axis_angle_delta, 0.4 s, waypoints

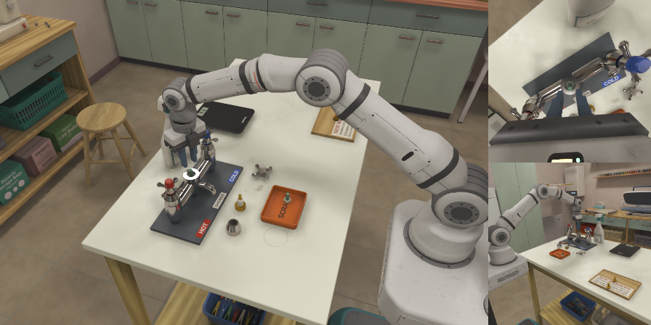R 751 -14 151, 1 -1 -100, -44 -90 0, 24. Base. Camera 279 728 900, 28 -70 -66, -93 -36 -1

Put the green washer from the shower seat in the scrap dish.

position: -0.1 -0.1 -3.8; rotation: 0.71 0.04 0.70 0.7
base: 0.0 0.0 0.0
